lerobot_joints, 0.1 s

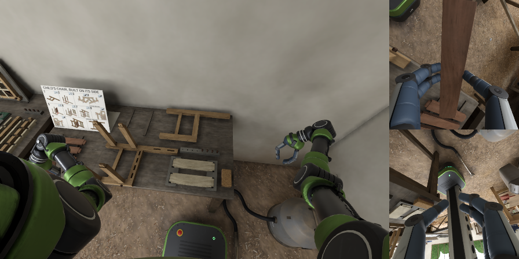R joints 29 38 43 40 -105 108, 535 -402 964, -47 23 -86, -53 -85 6, 18, tips 0 -18 146, 12 17 146, -12 17 146. L joints 57 23 70 -59 -83 -112, 248 745 985, -37 12 -92, -56 77 32, 36, tips 0 23 144, 12 -30 146, -12 -30 146. Torso joints 775. Base. Head 8 55. Camera 106 11 1770, 56 8 -82, 14 -99 0
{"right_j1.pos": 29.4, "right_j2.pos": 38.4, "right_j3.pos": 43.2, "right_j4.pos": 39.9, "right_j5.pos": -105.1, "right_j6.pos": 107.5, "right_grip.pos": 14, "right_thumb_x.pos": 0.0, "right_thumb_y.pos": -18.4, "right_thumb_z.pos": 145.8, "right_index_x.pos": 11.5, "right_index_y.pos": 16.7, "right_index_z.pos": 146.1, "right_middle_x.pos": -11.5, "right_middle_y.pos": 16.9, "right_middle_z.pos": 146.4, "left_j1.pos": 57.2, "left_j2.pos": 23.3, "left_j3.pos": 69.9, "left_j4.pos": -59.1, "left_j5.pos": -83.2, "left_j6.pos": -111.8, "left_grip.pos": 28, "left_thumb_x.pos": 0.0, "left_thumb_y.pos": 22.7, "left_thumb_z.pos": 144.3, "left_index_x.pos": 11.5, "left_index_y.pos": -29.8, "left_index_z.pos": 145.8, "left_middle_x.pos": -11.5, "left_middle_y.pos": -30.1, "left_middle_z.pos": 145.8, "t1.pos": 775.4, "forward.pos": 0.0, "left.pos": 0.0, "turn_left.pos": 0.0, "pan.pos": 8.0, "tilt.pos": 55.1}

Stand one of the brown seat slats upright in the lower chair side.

{"right_j1.pos": 29.4, "right_j2.pos": 38.3, "right_j3.pos": 43.5, "right_j4.pos": 39.9, "right_j5.pos": -105.2, "right_j6.pos": 107.5, "right_grip.pos": 15, "right_thumb_x.pos": 0.0, "right_thumb_y.pos": -17.8, "right_thumb_z.pos": 145.8, "right_index_x.pos": 11.5, "right_index_y.pos": 16.8, "right_index_z.pos": 146.1, "right_middle_x.pos": -11.5, "right_middle_y.pos": 16.4, "right_middle_z.pos": 146.3, "left_j1.pos": 52.1, "left_j2.pos": 21.8, "left_j3.pos": 74.0, "left_j4.pos": -65.9, "left_j5.pos": -81.7, "left_j6.pos": -117.7, "left_grip.pos": 17, "left_thumb_x.pos": 0.0, "left_thumb_y.pos": -3.9, "left_thumb_z.pos": 133.6, "left_index_x.pos": 11.5, "left_index_y.pos": -5.7, "left_index_z.pos": 138.1, "left_middle_x.pos": -11.5, "left_middle_y.pos": -5.0, "left_middle_z.pos": 137.4, "t1.pos": 775.4, "forward.pos": 0.0, "left.pos": 0.0, "turn_left.pos": 0.0, "pan.pos": 7.9, "tilt.pos": 55.1}
